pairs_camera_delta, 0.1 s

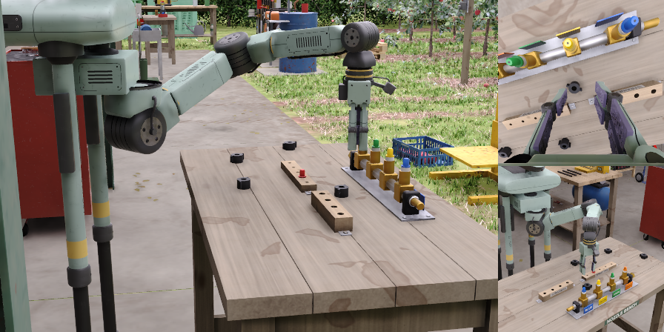R 260 -62 1682, 1 97 26, -12 26 -96, 48. Base. Camera 518, -1 -97 -26

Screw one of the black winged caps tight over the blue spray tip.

position x=-22 y=+31 z=+28 rotation rx=-0.1 ry=-23.8 rz=-5.8 | base forward=+0 left=+0 turn_left=+0.0
